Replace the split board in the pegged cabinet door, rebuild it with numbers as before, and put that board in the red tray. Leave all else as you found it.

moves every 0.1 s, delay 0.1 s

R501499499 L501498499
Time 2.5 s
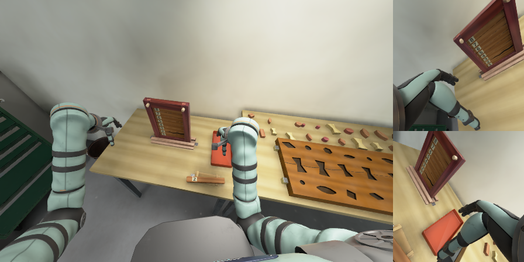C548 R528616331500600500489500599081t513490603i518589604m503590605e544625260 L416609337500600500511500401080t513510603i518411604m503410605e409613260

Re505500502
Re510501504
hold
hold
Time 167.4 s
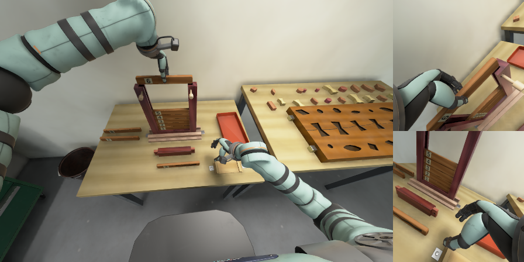C553 R522629314461592497492500600049t513508604i518570606m503570606e599614252 L472571359505599486504486401007t513470605i519450604m503451602e415536292

L500505499
L500505498
hold
hold
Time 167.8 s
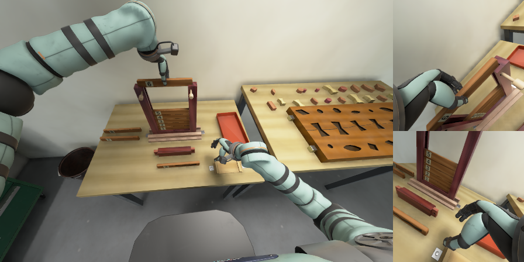C553 R522629314461592497492500600049t513508604i518570606m503570606e599614252 L472574358505599486504485401007t513470605i519450604m503451602e414538293

hold
L500502499
L500506500499500500500
L500511500
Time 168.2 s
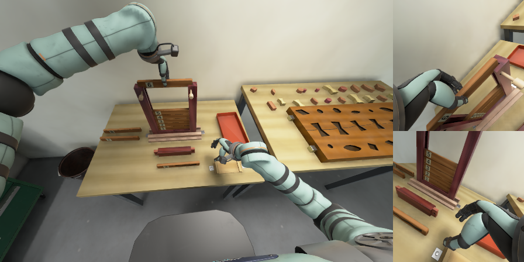C553 R522629314461592497492500600049t513508604i518570606m503570606e599614252 L472575359505599486504485401007t513470605i519450604m503451602e414538293

L500517499501500500500
L500523498503499500500
L499528498505499500500
L499535497508500501500
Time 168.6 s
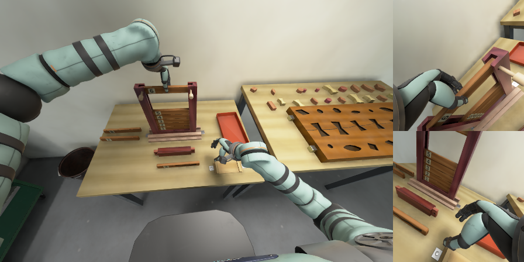C553 R522629314461592497492500600049t513508604i518570606m503570606e599614252 L472583359505599487504486401007t513470605i519450604m503451602e413543293

L499538497509500501500
L500533498
L500526499
L500518499
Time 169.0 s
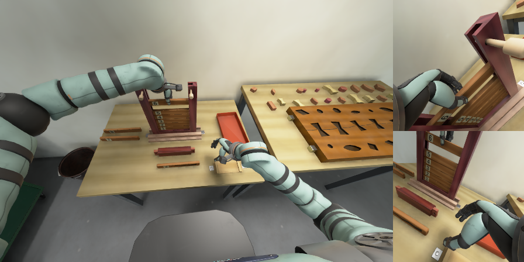C553 R522629314461592497492500600049t513508604i518570606m503570606e600614253 L472599359504600497505496400007t513470605i519450604m503451602e410552292

L499510499
L499504499501500500500
hold
hold
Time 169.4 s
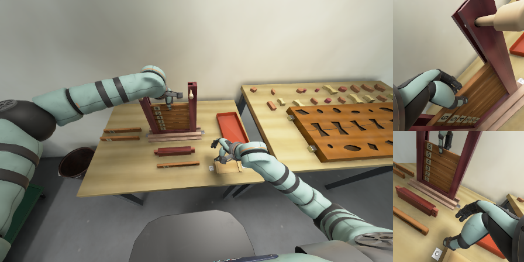C553 R522629314461592497492500600049t513508604i518570606m503570606e599614253 L472604359504600497505497400007t513470605i519450604m503451602e410556292

hold
Lt500494498i500503499m500503499
Lt500499500i500500501m500500501
Lt500501500i500499500m500499500
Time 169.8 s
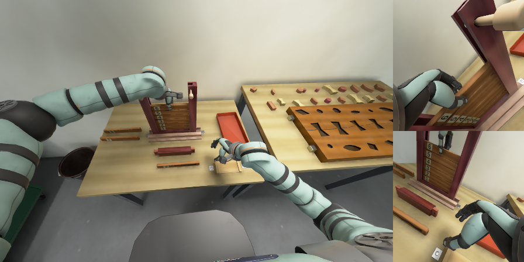C553 R522629314461592497492500600049t513508604i518570606m503570606e599614253 L472604359504600497505497400007t513470605i519450604m503451602e410556292

L500499499t500501500i500498500m500498500
L500492499t500502500i500498500m500498500
L500482497t500503500i500497500m500497500
L500475491t500512499i500491500m500490501
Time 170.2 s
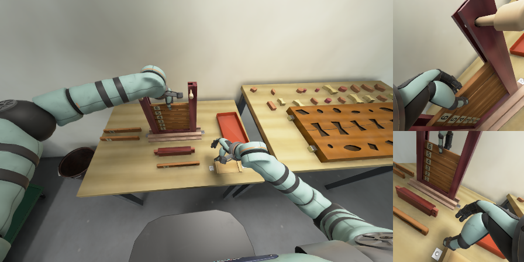C553 R522629314461592497492500600049t513508604i518570606m503570606e599614252 L472604359504600497505497400011t513472605i519448604m503449602e410555291

L500476482t500510499i499492500m500491502
L499486467
L496499455t500502500i499498501m501498502
L486512454
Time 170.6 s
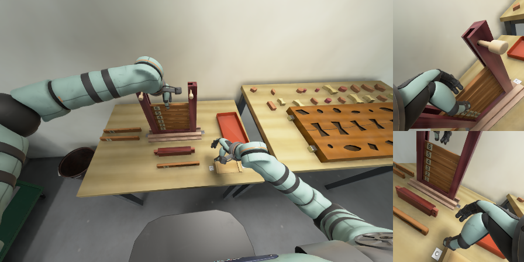C553 R522629314461592497492500600049t513508604i518570606m503570606e599614252 L472595351504600498505498400029t513482604i518440605m503440604e406550290

L476520458499500501500
L470524463
L466527469
L461528478499500501500
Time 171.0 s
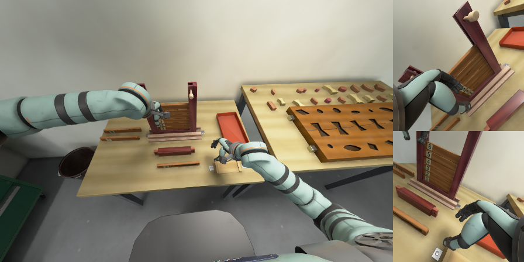C553 R522629314461592497492500600049t513508604i518570606m503570606e600614253 L463603333504600498505498400030t513482605i518440606m504439605e393552281

L458528488
L457527500e480507474
L457526510499500501500e485504479
L457525515e489506483
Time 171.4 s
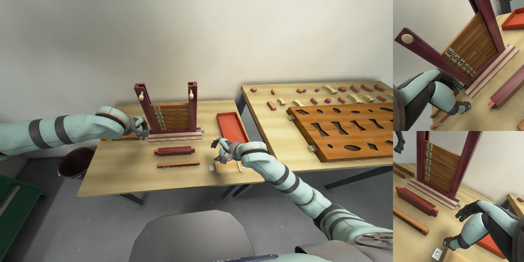C553 R522629314461592497492500600049t513508604i518570606m503570606e600614253 L445616328503600497505497400030t513482605i518440606m504439605e381557268

L457525517500500501500e492507487
L457524518e495507491
L458523518501500501500e497507494
L458524517
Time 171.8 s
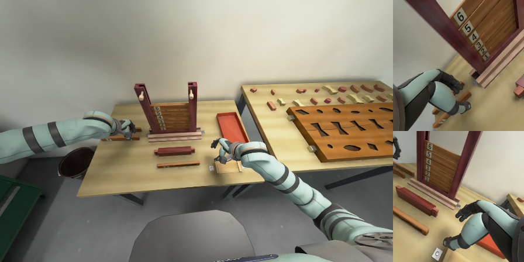C553 R522629314461592497492500600049t513508604i518570606m503570606e600614253 L425628335502600496504496400029t513482605i518440606m504439605e377559261

L458524518
L460522517500499501500
L464520515
L473515512501500501500
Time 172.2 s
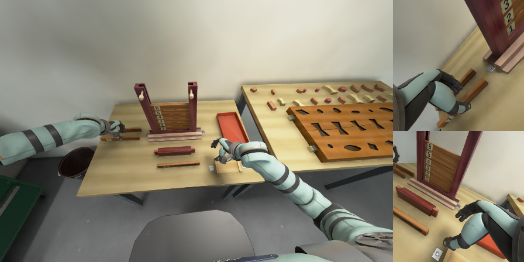C553 R522629314461592497492500600049t513508604i518570606m503570606e600614253 L406639343501600496505496400029t513482605i518440606m504439605e377563261

L483508508
L492503503
hold
hold
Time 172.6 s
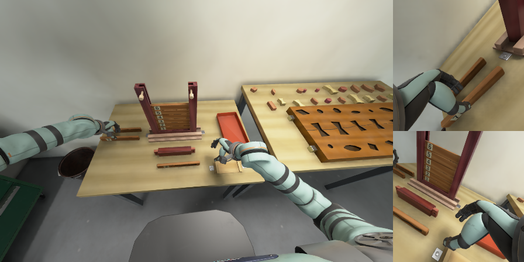C553 R522629314461592497492500600049t513508604i518570606m503570606e600614253 L397644347500600497504496400029t513482605i518440606m504439605e379566262

hold
hold
hold
L502498499
hold
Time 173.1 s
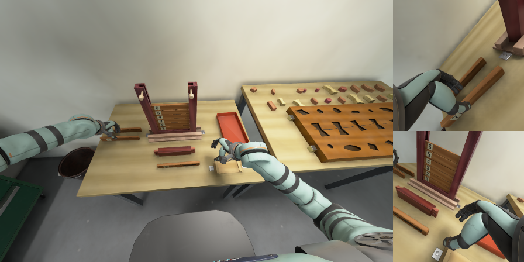C553 R522629314461592497492500600049t513508604i518570606m503570606e600614253 L398644347500600497505497400029t513482605i518440606m504439605e379566262

hold
hold
L501503499500501500500
L500509499500503500500
L500512498500503500500
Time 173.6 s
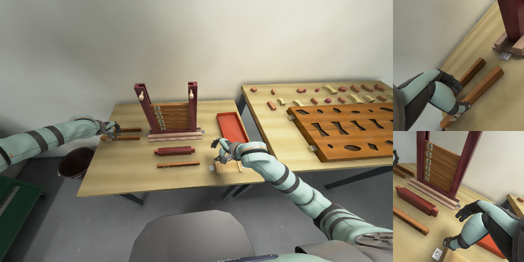C553 R522629314461592497492500600049t513508604i518570606m503570606e600614253 L398645347500600497504497400029t513482605i518440606m504439605e379566262

L500513498
L500513499
L501510499
L501505499
